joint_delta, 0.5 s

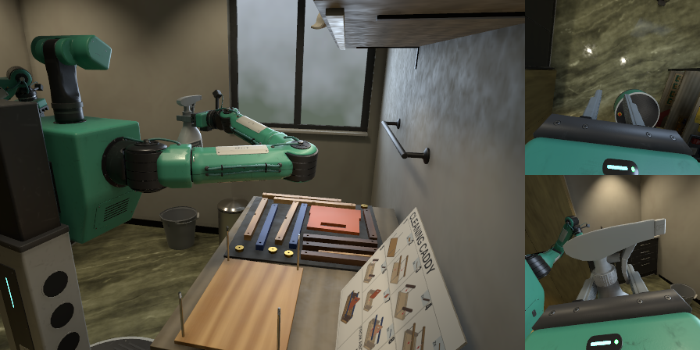R joints 88 57 -78 121 -17 26 -67, 490 -45 382, 3 100 -1, 100 -3 1, 51. L joints 104 108 -62 128 -74 115 -142, 287 532 322, 22 6 -97, 27 -96 1, 40. Torso joints 564. Base. Camera -566 -884 581, 86 41 -31, 44 -90 0

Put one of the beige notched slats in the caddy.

R501501500500500500501495 B500500396
